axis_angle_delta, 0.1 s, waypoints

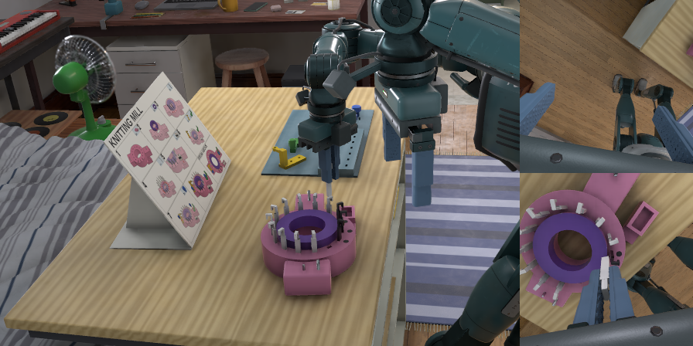R 405 -109 162, 1 0 -100, -82 -57 0, 8. L 387 331 387, 0 0 -100, 0 -100 0, 110. Base. Camera 608 1077 800, -5 -89 -46, -99 11 -10

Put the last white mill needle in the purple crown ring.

right position: 1.1 3.5 -0.2; rotation: 0.09 -0.15 0.98 1.3; gripper: 0.5
left position: 0.1 -0.1 0.0
base: 0.0 0.0 0.0
